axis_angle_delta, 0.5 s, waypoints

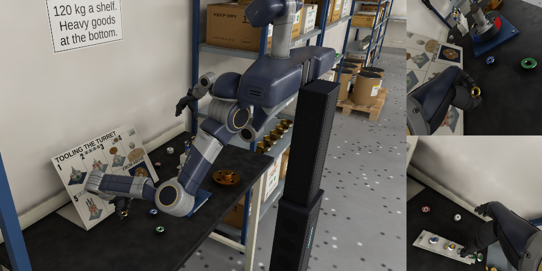R 567 -203 238, 0 0 -100, 100 0 0, 96, tips 15 -12 123, 21 106 124, 4 106 125, -13 107 122, -28 104 102. L 437 352 53, 1 0 -100, -27 96 0, 13, tips 15 -27 124, 15 -66 125, 6 -44 68, -10 -40 60, -21 -40 54. Base. Camera -391 1029 892, 51 -74 -44, -81 -58 2

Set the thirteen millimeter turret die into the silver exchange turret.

right position: 0.0 0.0 -0.1; rotation: 0.86 -0.42 -0.29 0.1
left position: 2.8 -11.8 3.2; rotation: -0.01 0.02 -1.00 17.7; gripper: 0.0; thumb: 0.2 -1.6 -0.4; index: 0.2 1.4 -0.4; middle: 0.0 -0.1 -0.5; ring: 0.0 -0.2 -0.3; little: 0.0 -0.1 -0.3
base: 0.0 0.0 0.0
